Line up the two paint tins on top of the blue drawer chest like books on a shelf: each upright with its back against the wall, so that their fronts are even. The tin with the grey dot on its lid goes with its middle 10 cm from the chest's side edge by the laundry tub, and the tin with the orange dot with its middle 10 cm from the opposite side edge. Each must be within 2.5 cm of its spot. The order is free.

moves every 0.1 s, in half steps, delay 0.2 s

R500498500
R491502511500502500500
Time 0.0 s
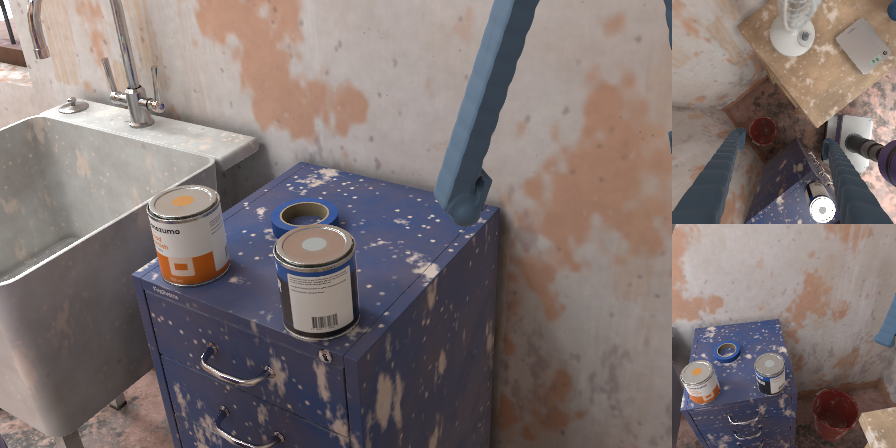C529 R544575395500600500402500481190e441437400

R477506525501508499494
R458512545503514500500
R443518562503518500495
R433524572504522499500
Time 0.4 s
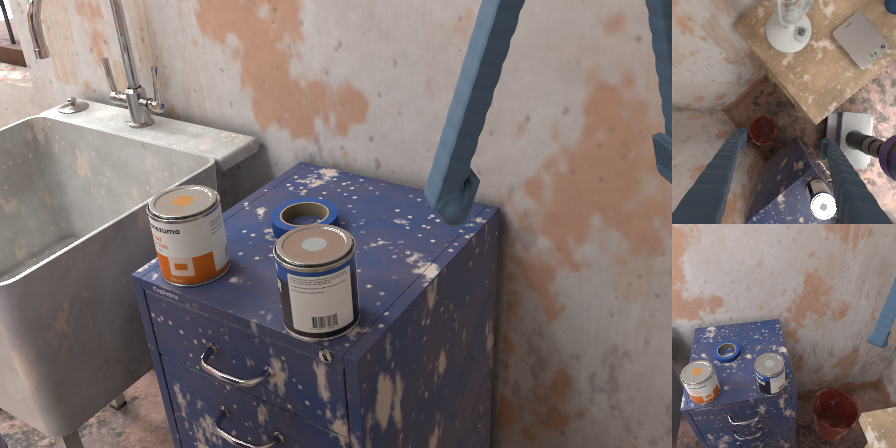C529 R541576398500600500401500485184e439436401

R428524576506522500495
R426524576506522500500
R430526577507524502496
R427524577507524502500
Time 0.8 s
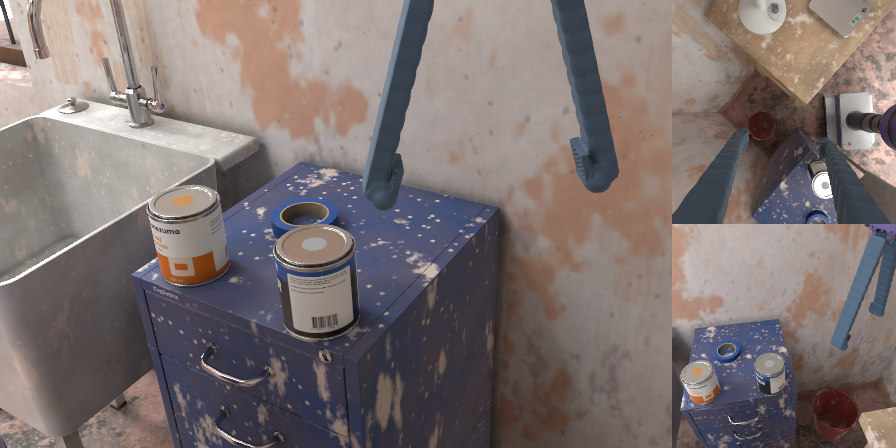C529 R526582414502600503400502501174e428429406

R428524576507522502495
R428528576507522502500
R428526576507524502493
R430528574507528502500
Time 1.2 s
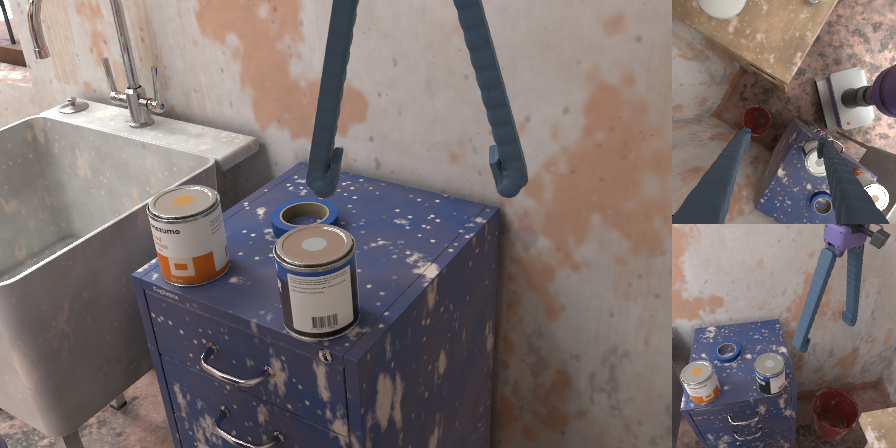C529 R510589431504600505402502519166e418423412

R436536569508530500497
R439546566508528500500
R439554563507522502496
R445562558506516503500
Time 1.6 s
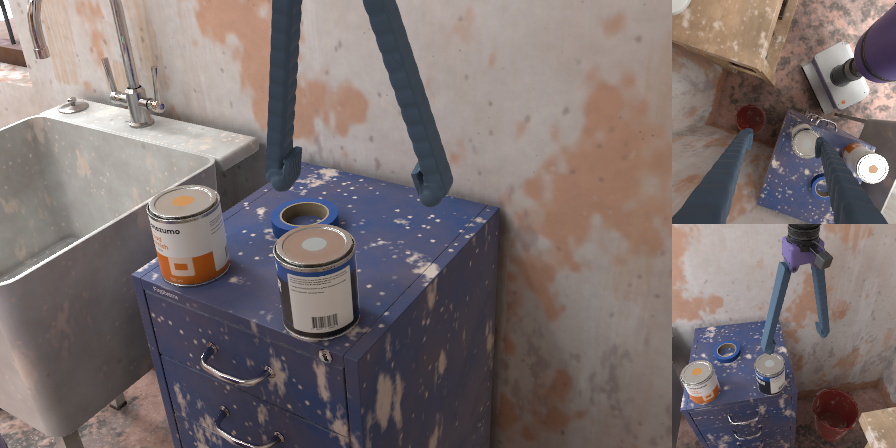C529 R495596447507599508408503540156e410420417

R452568551507516502500
R462558538507516502500
R474542525504512502500
R488524514504506502500
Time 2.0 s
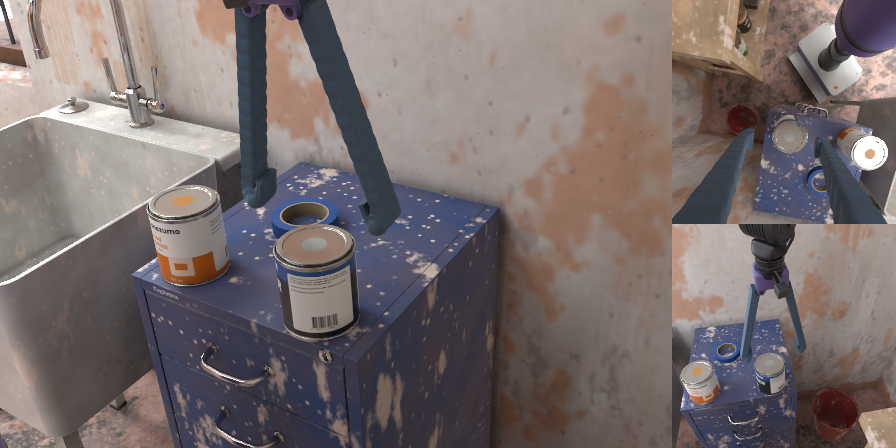C529 R484611459508599510415501553152e411421424

R496508504
hold
hold
R499498501500500500500
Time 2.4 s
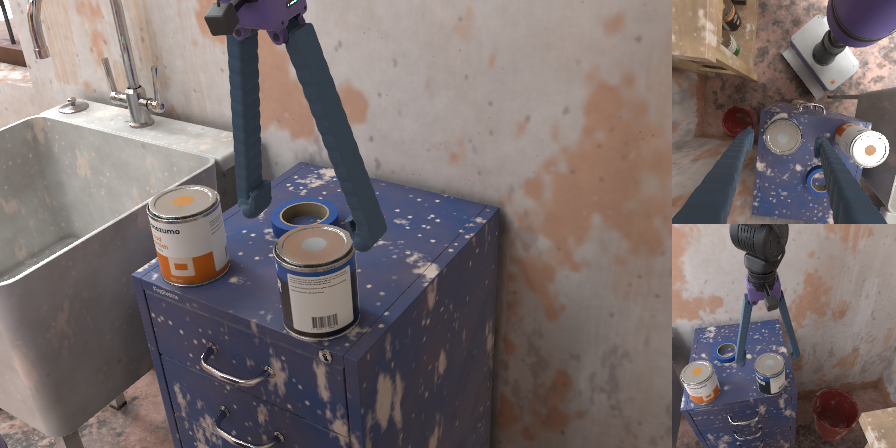C529 R481616462508599512417500556152e413423427

hold
R500500500
R501514499
R501530499
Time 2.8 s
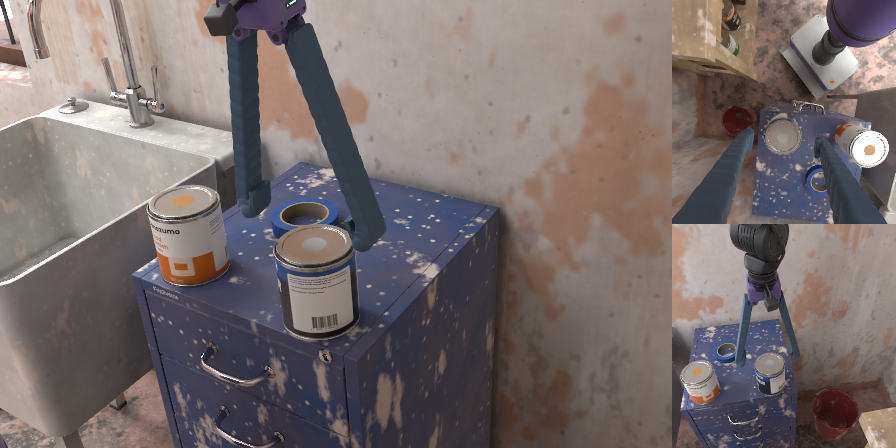C529 R481616462508599512417500556152e413423427

R500546500
R501552501
R503556500
R501554499
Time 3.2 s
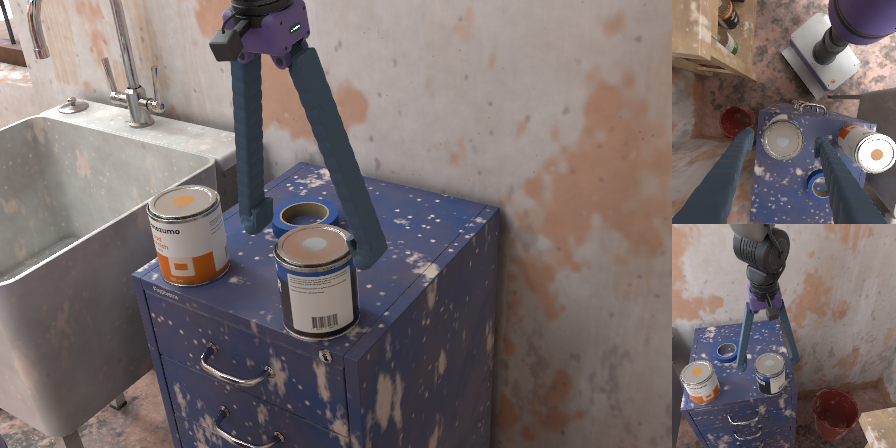C529 R481624462507599512417500556152e419426429

R500542497
R499526499
R500510500
R500502500
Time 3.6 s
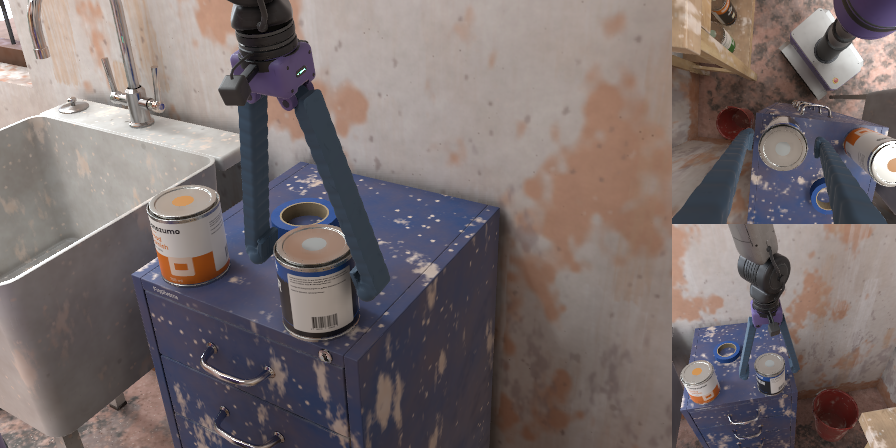C529 R482635462507599512417500556152e428432432

hold
R500498500500500500460
R500498500500500500460
R500498500500500500460
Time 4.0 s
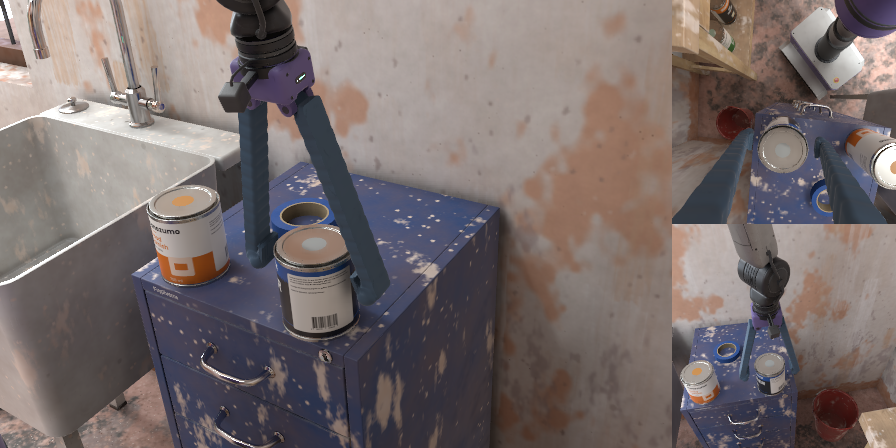C529 R481636462508599512417500556152e430433433

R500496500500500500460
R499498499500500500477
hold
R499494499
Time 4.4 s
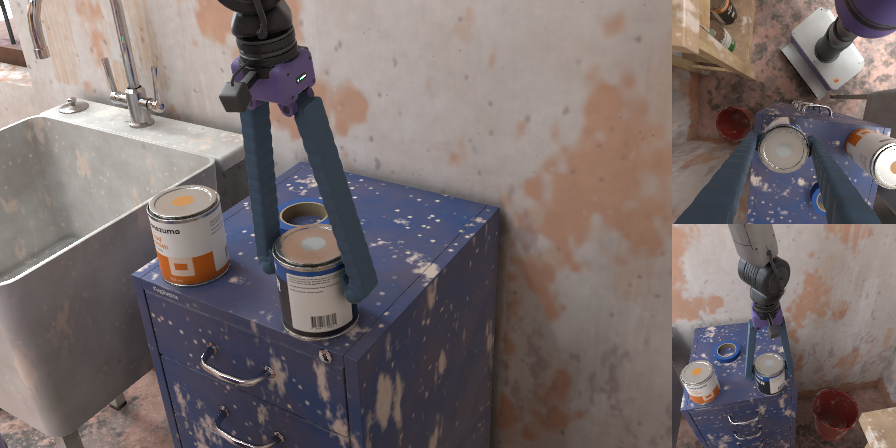C529 R482636462508599512417500556112e430433433

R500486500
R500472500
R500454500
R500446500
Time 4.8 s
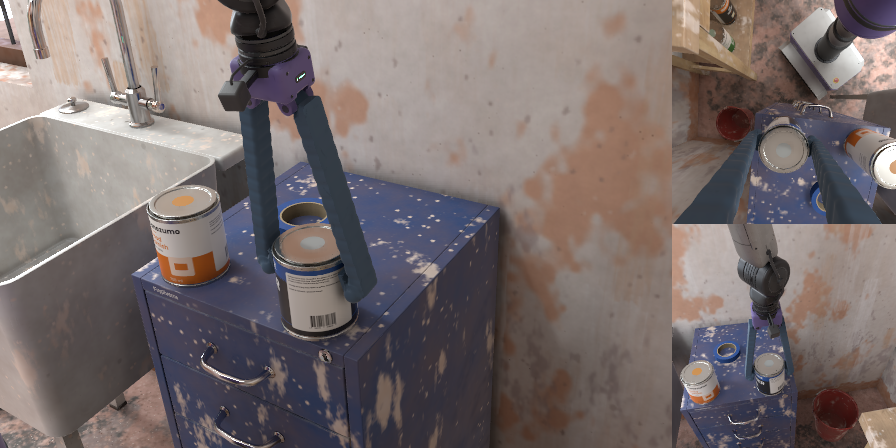C529 R481635462508599512417500556111e429433433

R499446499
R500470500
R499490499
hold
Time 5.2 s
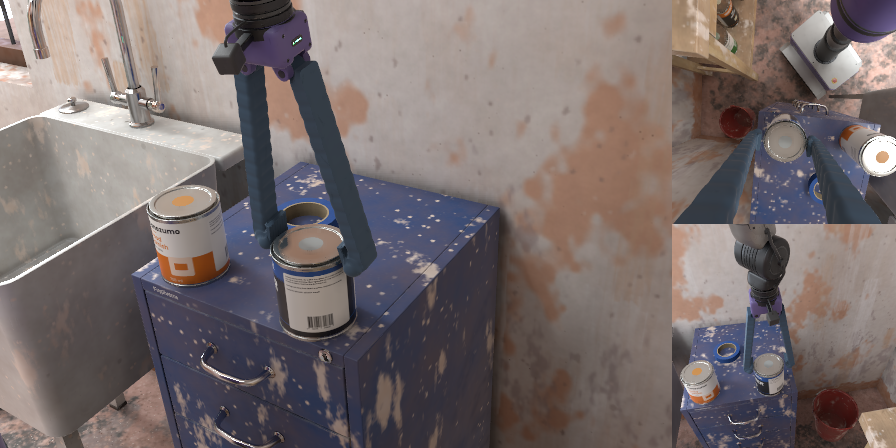C529 R482625462508599512417500556113e421428430

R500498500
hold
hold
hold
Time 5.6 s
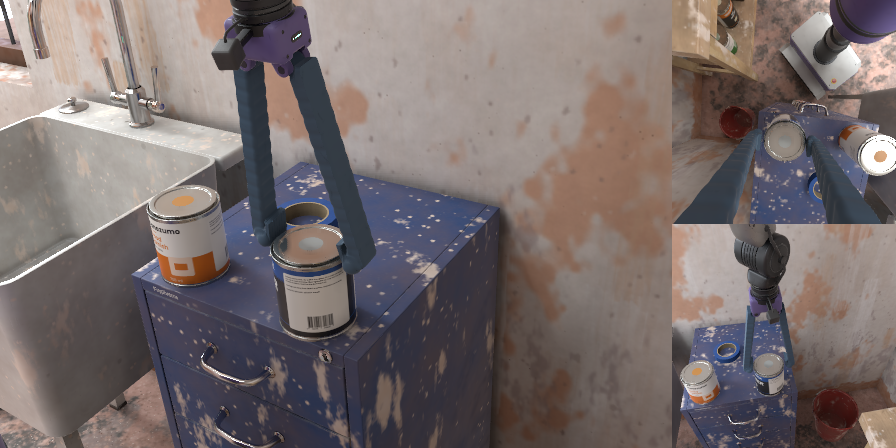C529 R481624462508599512417500556112e421427429

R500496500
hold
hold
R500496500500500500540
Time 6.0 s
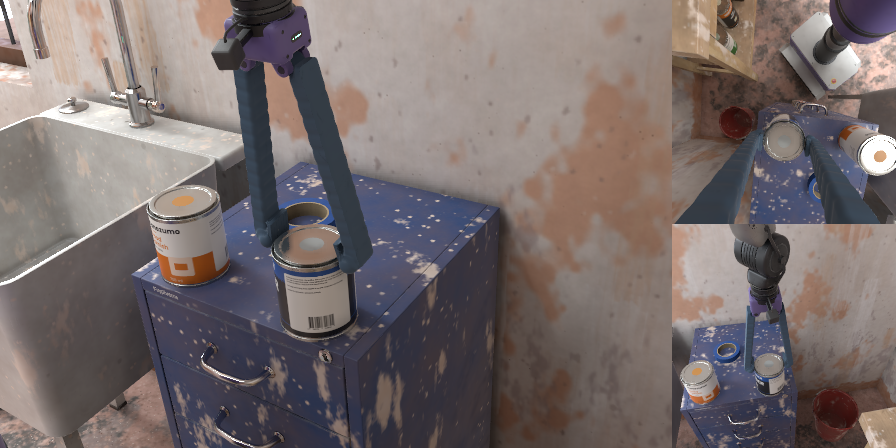C529 R481624462508599512417500556104e421427429

R500496500500500500540
R500496500500500500540
R500498500500500500528
hold
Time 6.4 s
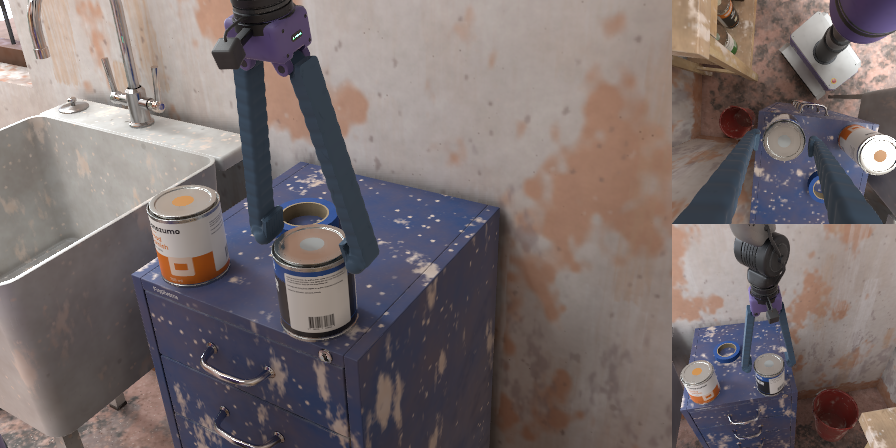C529 R481624462508599512417500556136e420427429

hold
R500500500
R500512500
R500524500
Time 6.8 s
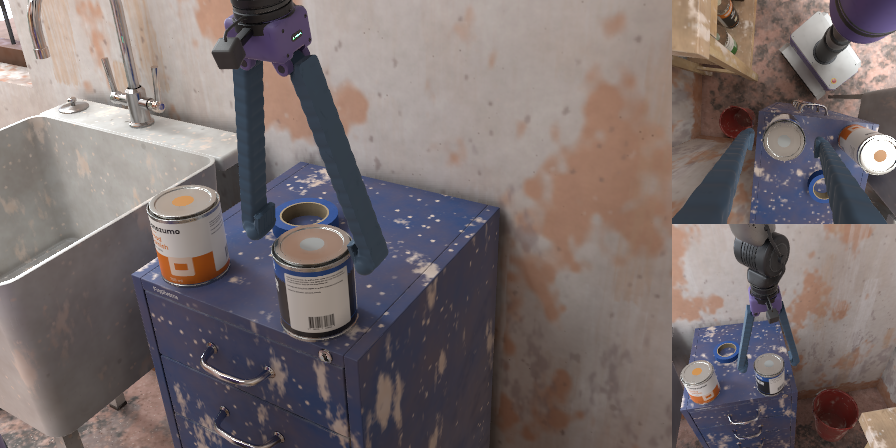C529 R481624462508599512417500556150e420427429

R500536503
R500542503
R500534503
R500522500
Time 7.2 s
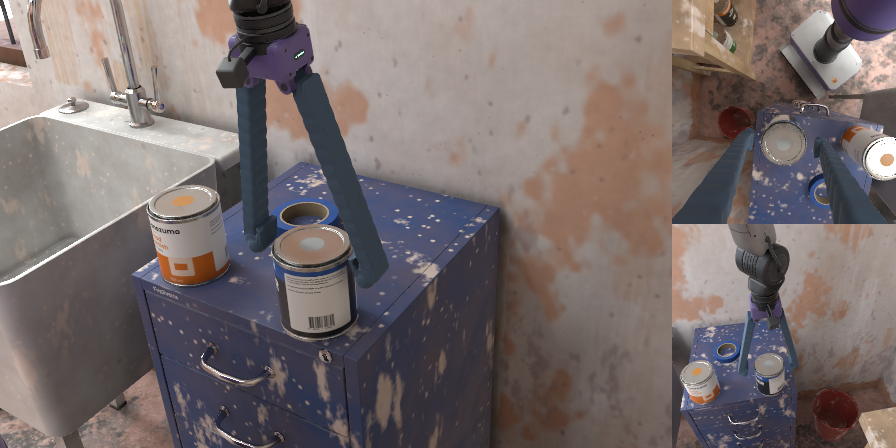C529 R481631463507599512417500556150e425430431

R500510500
hold
hold
R499496499500500500460
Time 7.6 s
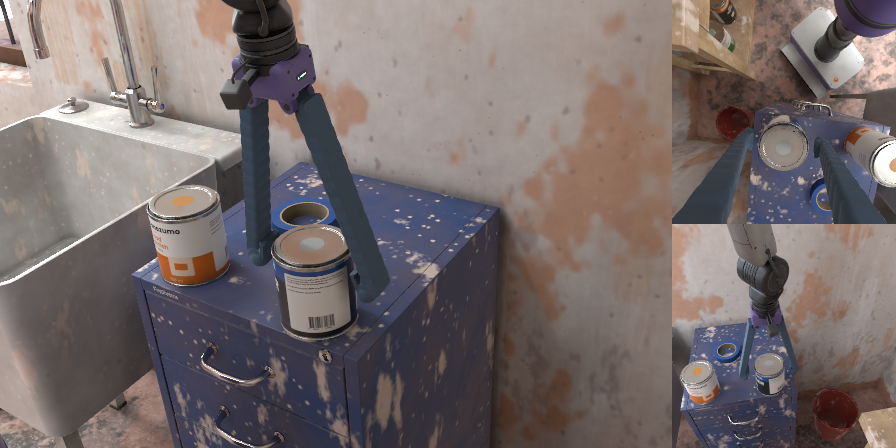C529 R482636463507599512417500556150e429433433

R500496500500500500460
R500498500500500500460
R500498500500500500472
hold
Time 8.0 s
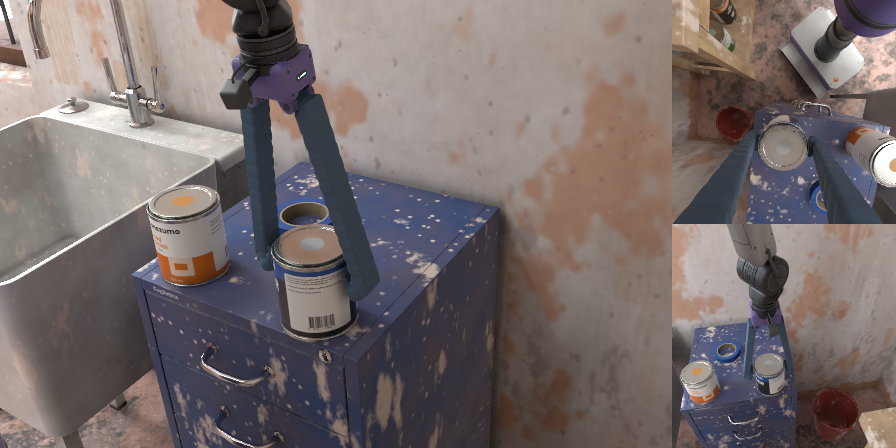C529 R482635463508599512417500556112e429433433

hold
R499496499
R499486499
R500474500
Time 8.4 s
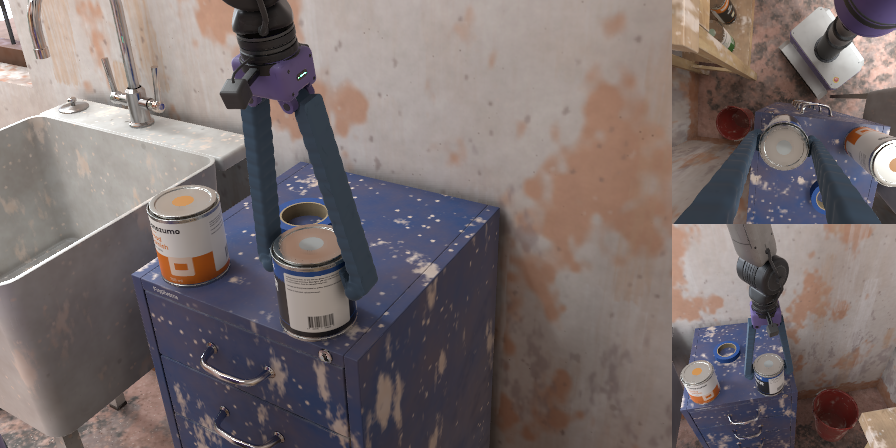C529 R482635463508599512417500556111e429433433

R501456501
R501446501
R499444499
R501458499
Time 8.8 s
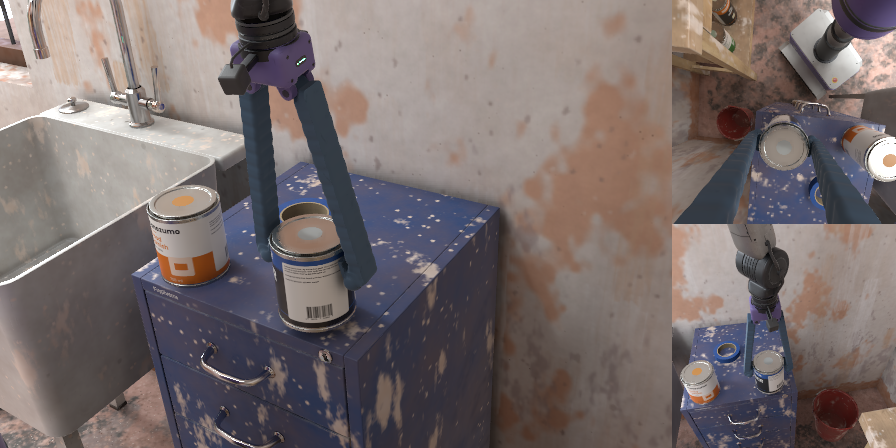C529 R482630463507599512417499556111e426431432

R501476499
hold
hold
hold
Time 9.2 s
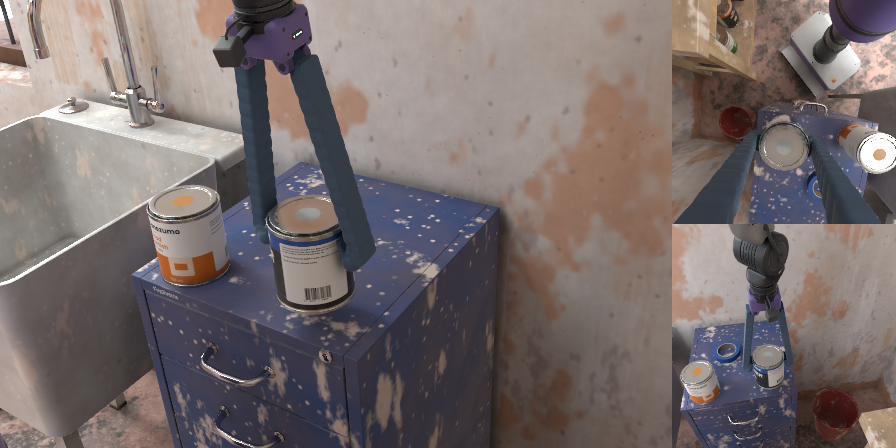C529 R482624463508599512417500556111e420427430

R501492518
R500492541
R500492564
R499492583
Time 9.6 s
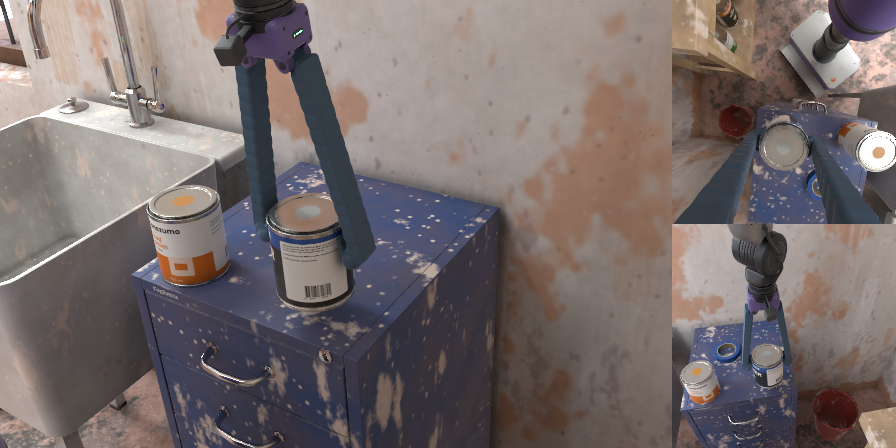C529 R482624466508599512418500557111e420427431

R499490598
R498492606
R498492606
R500492608
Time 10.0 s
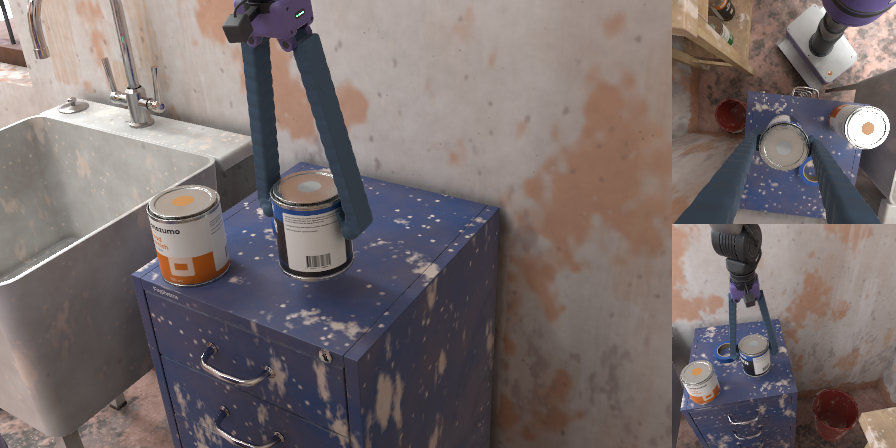C529 R481624485507599510418501557111e420430441

R500490608
R500490608
R500490608504498499500
R498492606
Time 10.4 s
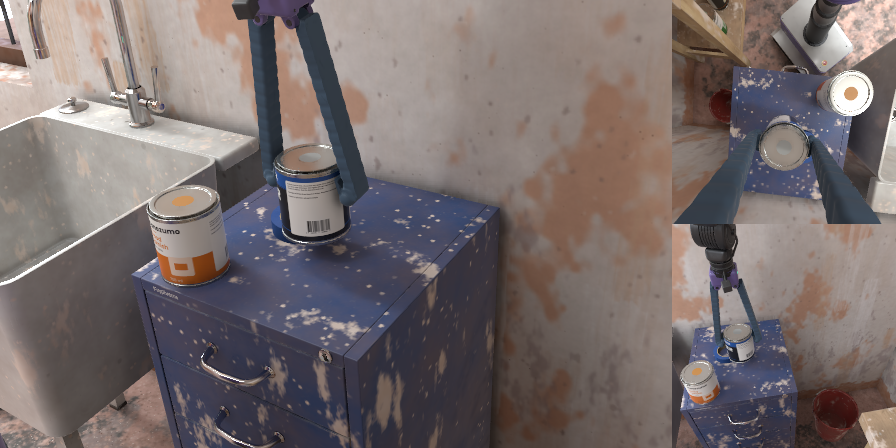C529 R481624509507599510418501557111e420435454

R500492608
R498492606
R500490608
R501490606
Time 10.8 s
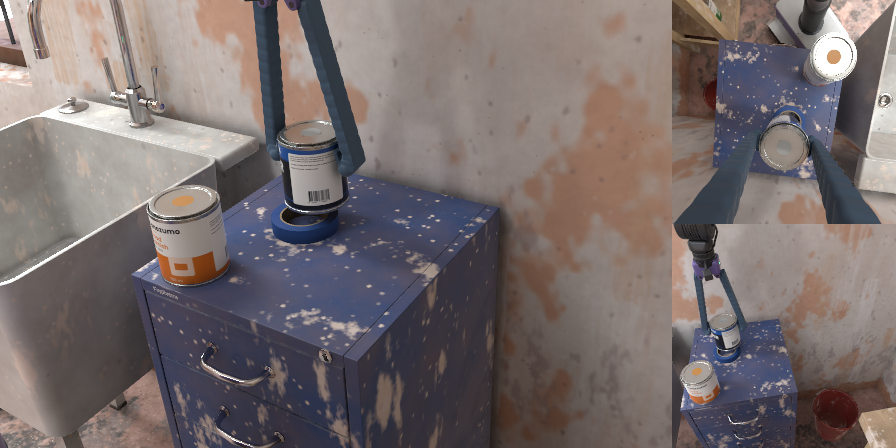C529 R481624533508599510417501556111e419441467

R500494596
R500498582
R501512559
R503528541
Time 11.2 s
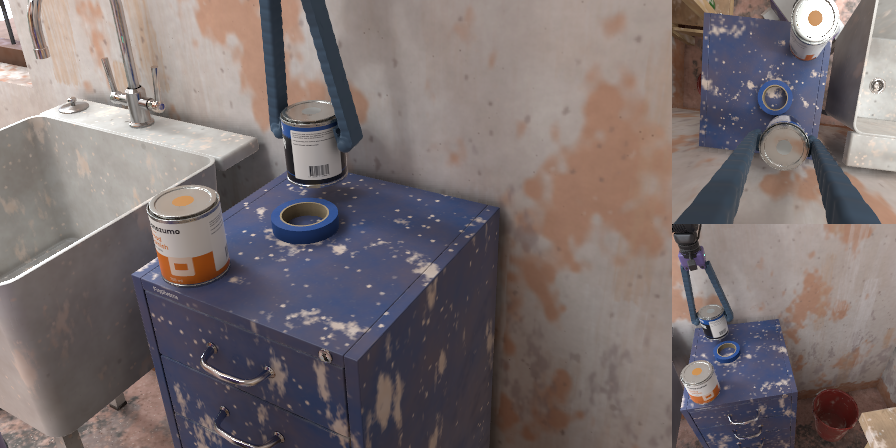C529 R481625555508599510417501556111e419449479

R504532521
R503522509
R500508500
hold
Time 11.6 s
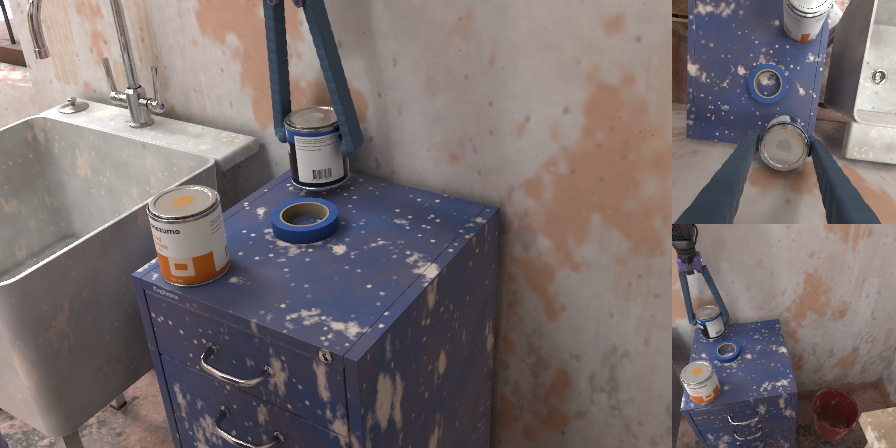C529 R481632564508599511417500556111e421456487

hold
hold
hold
hold
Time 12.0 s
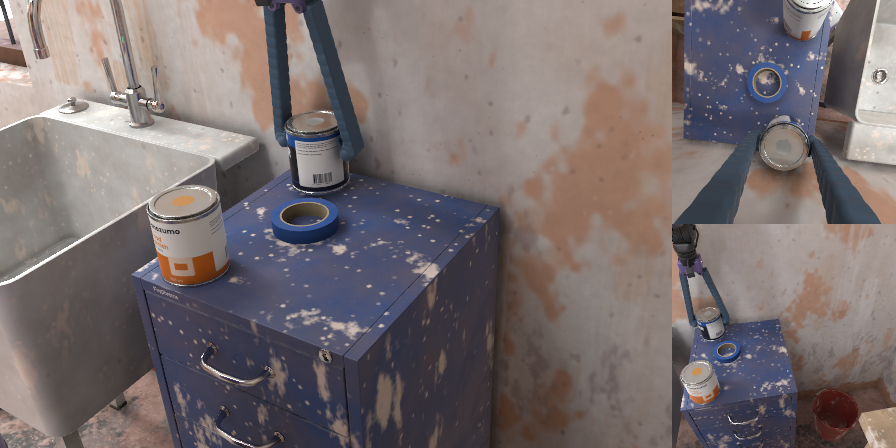C529 R482634564508599511417500556111e422458488

R502488496
R500488494
R499488496
hold
hold
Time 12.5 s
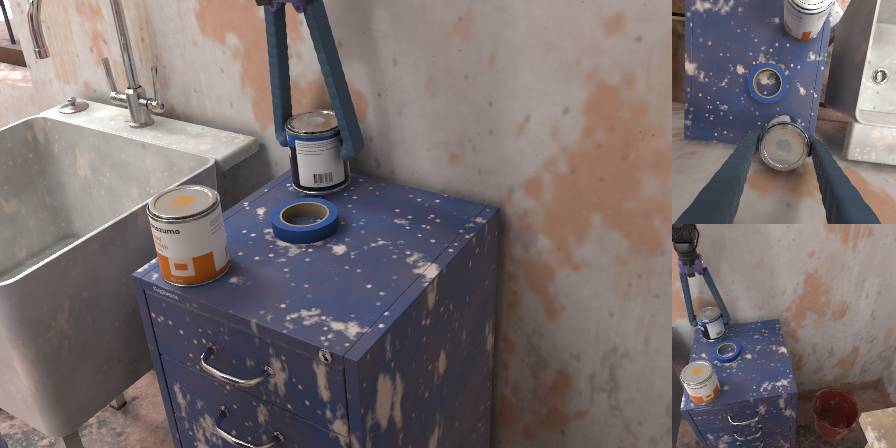C529 R482633563508599511417500556111e422457487

hold
R501488499
R504486502
R507484504
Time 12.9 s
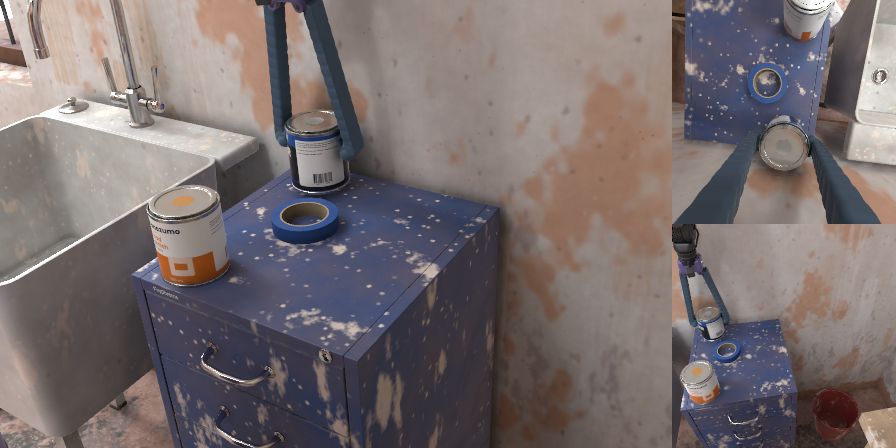C529 R482633563508599511417500556111e421457487

R507486504
R507484502
R507484502
R507484504
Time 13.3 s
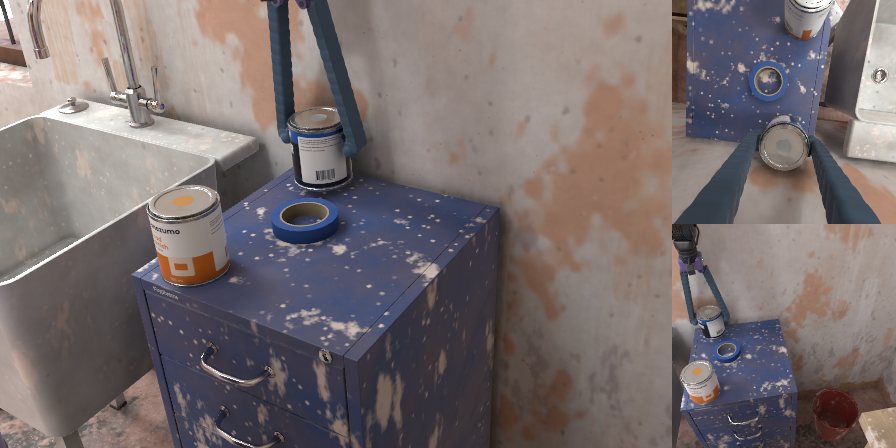C529 R483632565508599511417500556111e422458488

R505488506
R505490506
R505490506
R505490506
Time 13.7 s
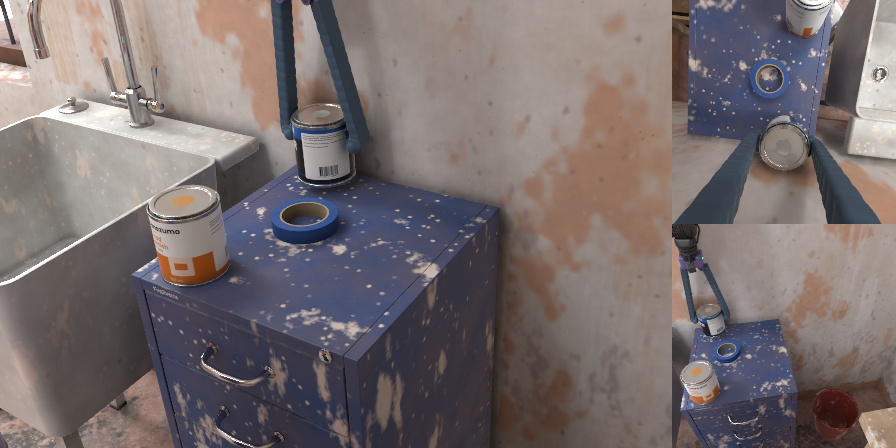C529 R484631566508599511417500556111e423459488

R500490497
hold
hold
hold
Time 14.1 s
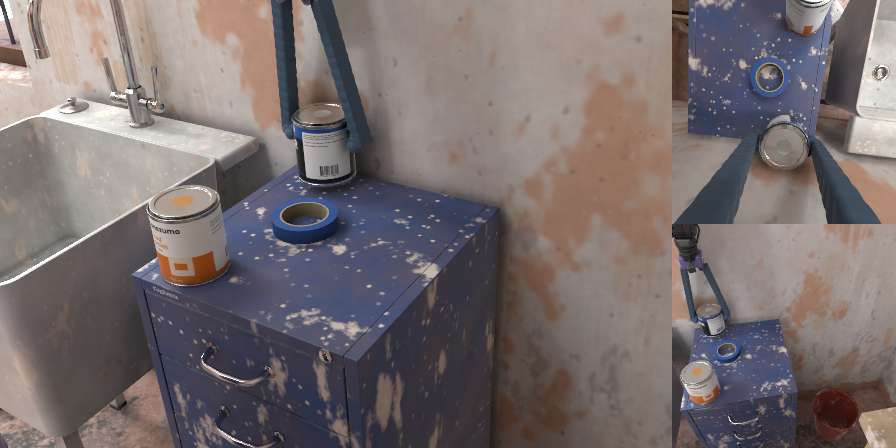C529 R485631566508599512417500556111e422459488

hold
hold
R499494499
R500498500
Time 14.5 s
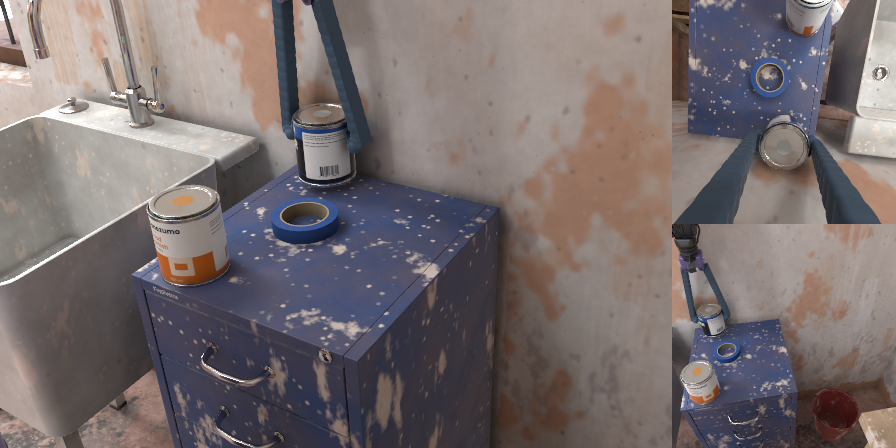C529 R485631566508599511417500556111e423459488

R500498500
R500496497
R500496497
hold
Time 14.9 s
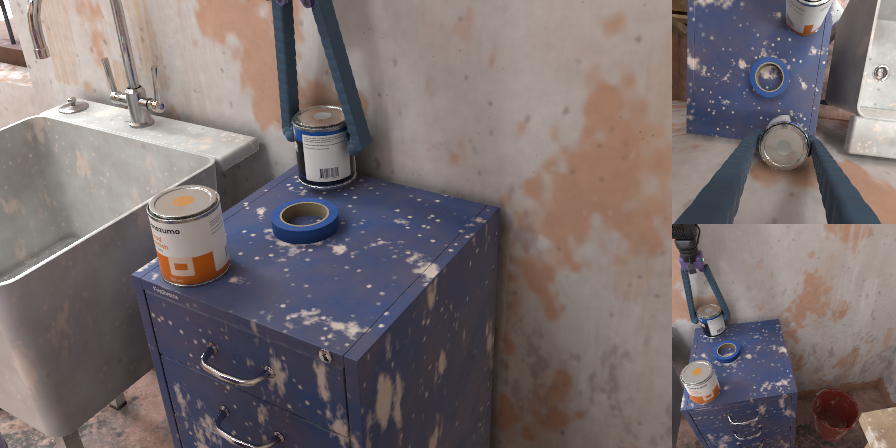C529 R485632566508599511417500556111e423459489

hold
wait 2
R499494499
R499498499
R500500497
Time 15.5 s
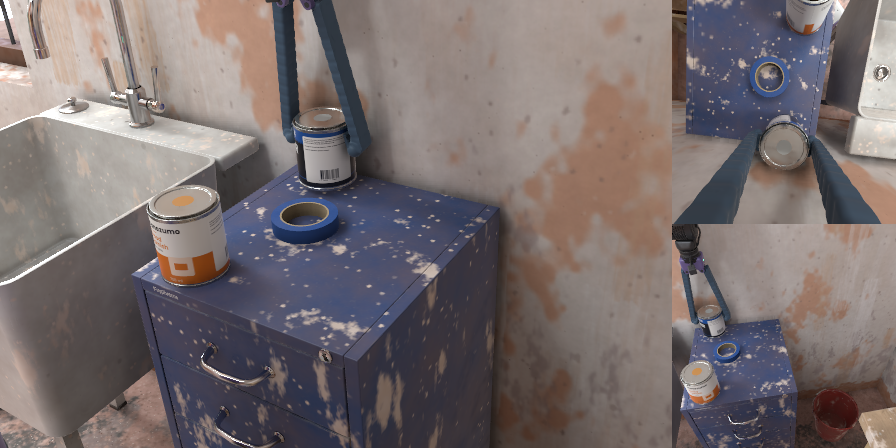C529 R485633566508599511417500556111e423460489

R500498497
R500498497
R500498497
R499490499
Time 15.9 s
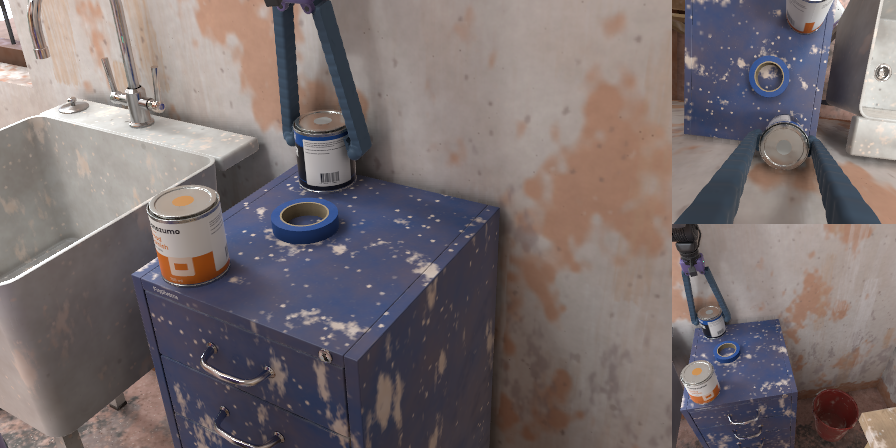C529 R485635566508599511417500556111e424461489

hold
hold
hold
hold
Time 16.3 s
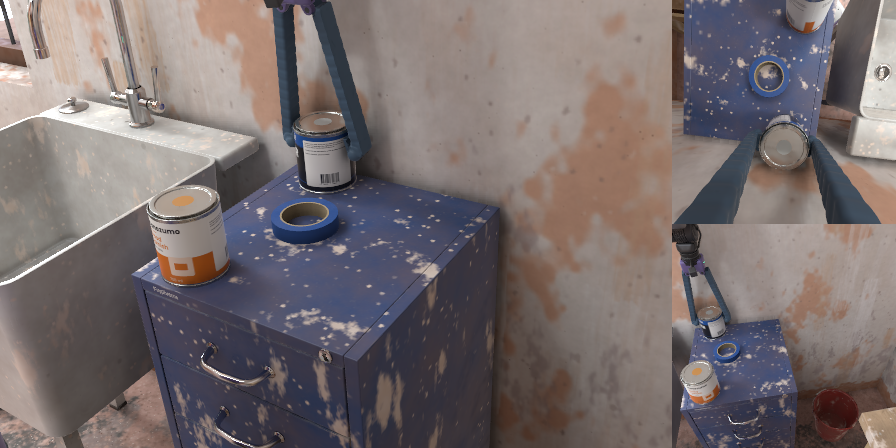C529 R485635566508599512417500556111e424461489

hold
R500488497500500500533
R501494499
R500494497
R500492497
R499490499
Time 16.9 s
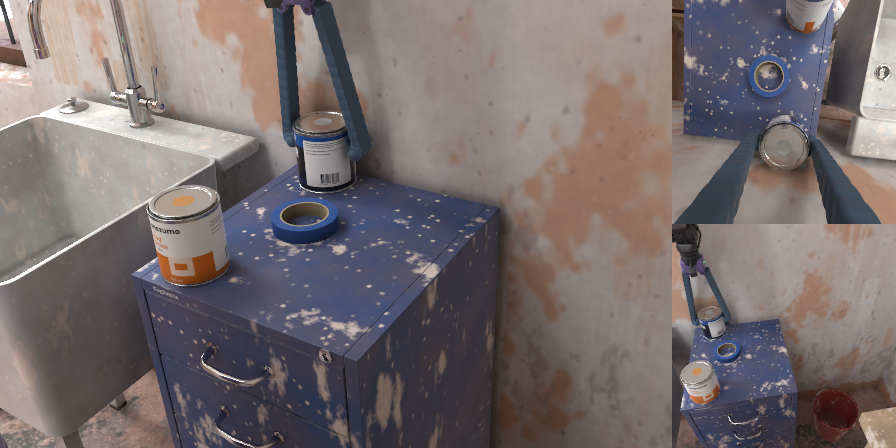C529 R485635566508599512417500556111e424461489

R499488499
R493478490
R488468478
R478446465
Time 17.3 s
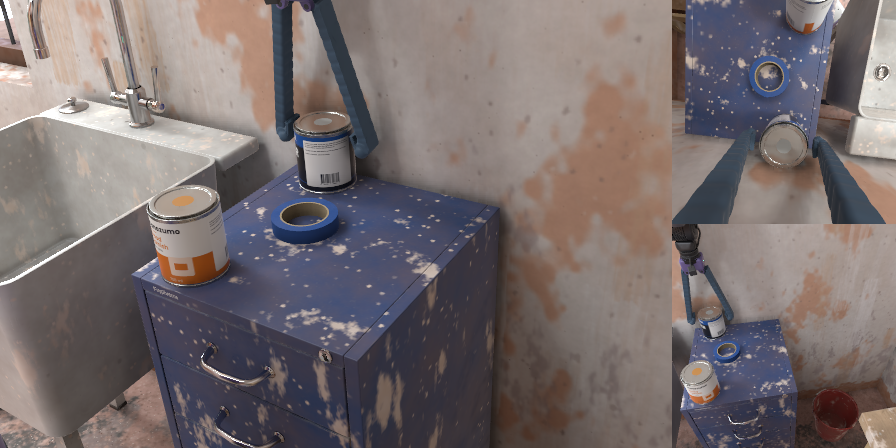C529 R485633566508599512417500556144e423460489

R470432454
R459434442
R451444433
R446460428
